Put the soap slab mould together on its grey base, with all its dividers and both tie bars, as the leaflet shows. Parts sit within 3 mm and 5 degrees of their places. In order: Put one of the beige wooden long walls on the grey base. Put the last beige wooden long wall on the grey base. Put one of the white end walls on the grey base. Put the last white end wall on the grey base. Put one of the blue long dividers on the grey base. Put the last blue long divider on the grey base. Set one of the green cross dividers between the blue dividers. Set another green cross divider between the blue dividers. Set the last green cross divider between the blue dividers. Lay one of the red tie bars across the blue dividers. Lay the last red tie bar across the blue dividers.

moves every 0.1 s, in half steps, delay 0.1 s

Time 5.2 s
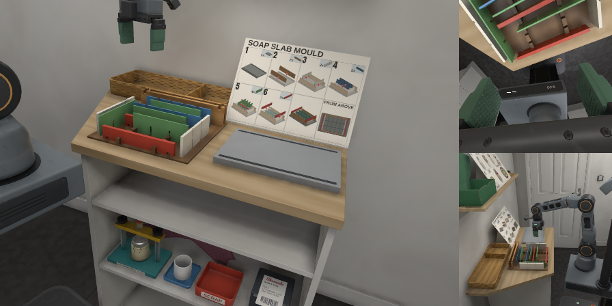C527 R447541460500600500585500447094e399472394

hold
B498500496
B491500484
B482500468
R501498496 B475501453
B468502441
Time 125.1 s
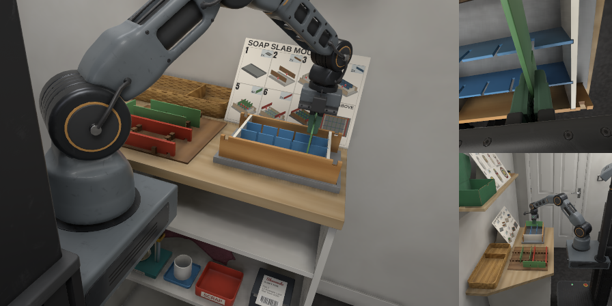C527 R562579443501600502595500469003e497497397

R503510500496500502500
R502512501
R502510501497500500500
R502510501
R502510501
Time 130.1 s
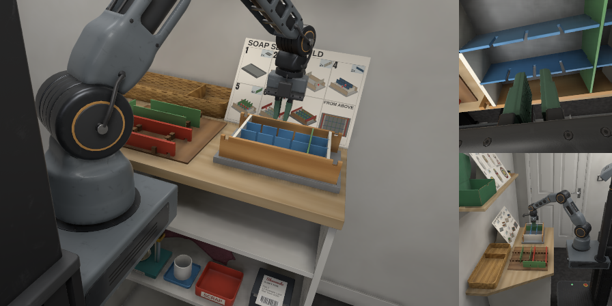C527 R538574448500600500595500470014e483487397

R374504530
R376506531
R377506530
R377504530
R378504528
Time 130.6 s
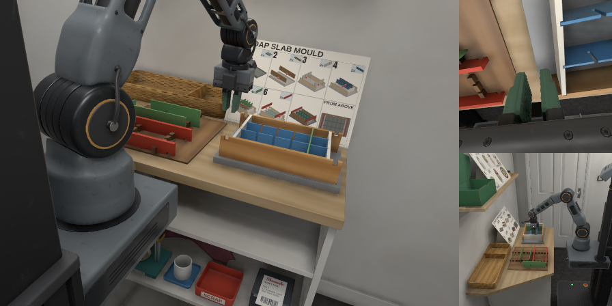C527 R505575456500600500595500469014e468480395

R377504530
R378504532
R378502532
R378502532500502503500
R376502531
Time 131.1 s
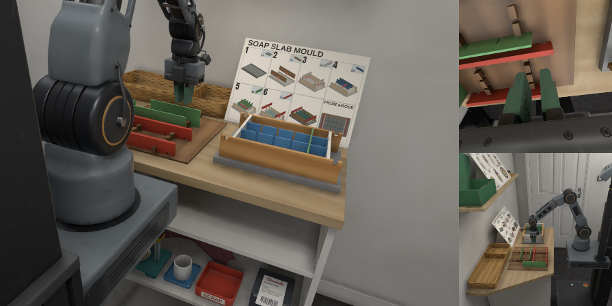C527 R475576463500600500595500469014e456478396

R378504532
R375506533
R379506531
R387504527
R416502521
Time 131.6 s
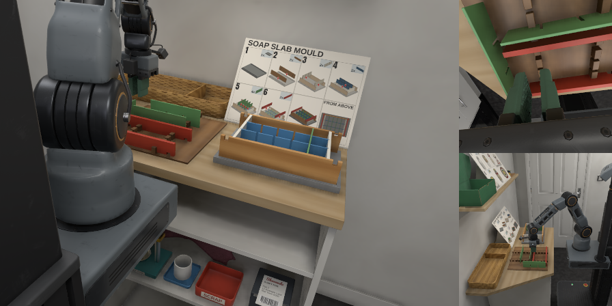C527 R439576472499600500595501468014e446481402

R442502515
R471502509
hold
R500500500
hold
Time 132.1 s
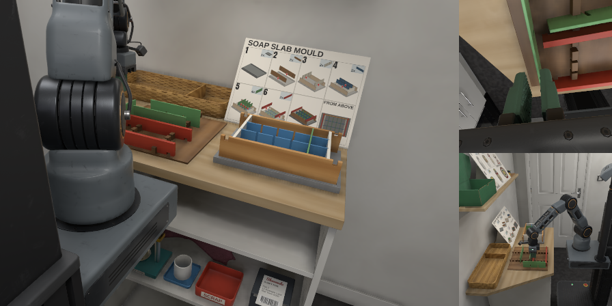C527 R426577476499600500595501468014e441483405

R500502500
R500512500
R500526500
R500542500
R498550499
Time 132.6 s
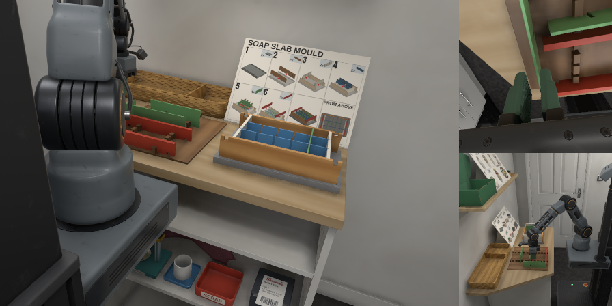C527 R426580476499600500595501468014e441484406

R498554499
R500548500
R501536498
R501524498
R500512500
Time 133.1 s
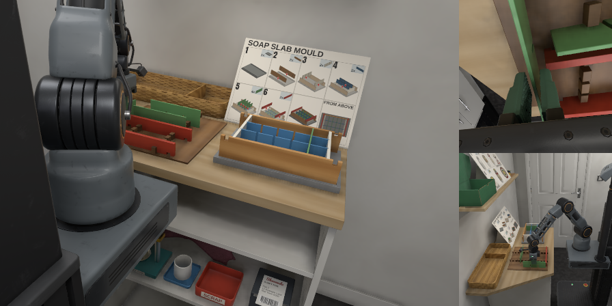C527 R425593475499600500595501468014e439488412

hold
hold
R500498500501500498486
hold
hold
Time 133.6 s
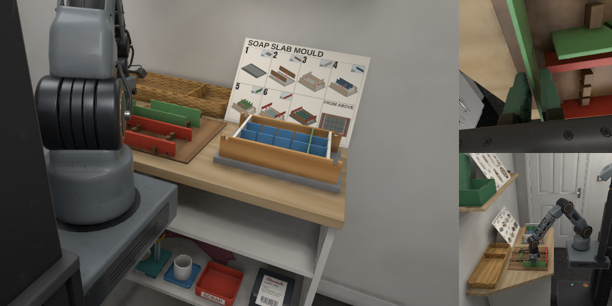C527 R425594475499600500595501468014e439489413

hold
hold
hold
hold
hold
